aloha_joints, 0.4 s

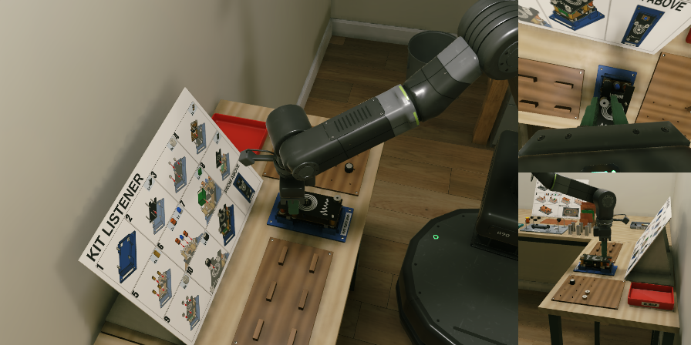R joints 52 45 65 0 70 -164, 375 -507 66, 0 0 -100, -93 -38 0, 22. Torso joints 369. Camera 978 -239 995, -55 -31 -78, -41 91 -8
[0.905, 0.792, 1.127, -0.001, 1.224, -2.863, 0.20, 0.369]

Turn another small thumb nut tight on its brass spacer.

[0.906, 0.788, 1.134, 0.002, 1.216, -2.911, 0.00, 0.369]
